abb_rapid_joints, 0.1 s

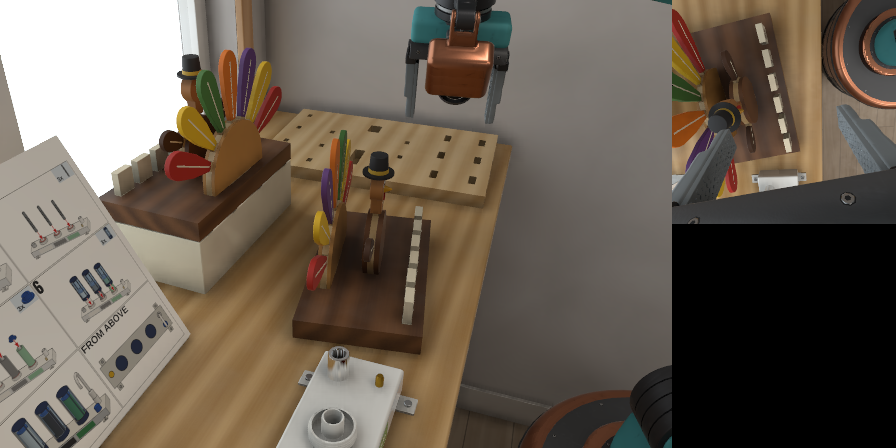R joints -17 -13 93 -9 101 -84, 494 101 283, 2 -15 -99, -99 -17 0, 89. Base. Camera 395 855 554, 27 -82 -51, -95 -33 3
MoveAbsJ [-17.5,-12.7,93.1,-8.8,100.6,-83.7], vmax, fine, tool0;
g_MoveTo 88.6;
Set_base [0.0,0.0,0.0];

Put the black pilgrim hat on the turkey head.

MoveAbsJ [-14.5,-17.9,95.5,-1.2,102.6,-85.5], vmax, fine, tool0;
g_MoveTo 110.0;
Set_base [0.1,0.0,0.0];
